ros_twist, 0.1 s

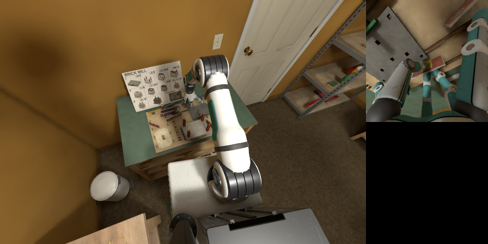R 674 25 45, 0 0 -100, 98 20 0, 11, tips 0 -13 147, 111 -36 131, 8 11 147, -8 11 147, -111 -36 131. Base. Camera 11 177 920, 50 -8 -86, -16 -99 0

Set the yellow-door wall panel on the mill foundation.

twist: {linear: {x: 0.000, y: 0.000, z: 0.000}, angular: {x: 0.00, y: 0.00, z: 0.00}}
gripper: {position: 0.001}
thumb: {thumb_x: 0.000, thumb_y: 0.015, thumb_z: 0.000}
index: {index_x: 0.000, index_y: 0.000, index_z: 0.000}
middle: {middle_x: -0.009, middle_y: -0.017, middle_z: 0.001}
ring: {ring_x: 0.014, ring_y: -0.013, ring_z: 0.001}
little: {little_x: 0.000, little_y: 0.000, little_z: 0.000}
cmd_vel: {linear: {x: 0.000, y: 0.000}, angular: {z: 0.00}}
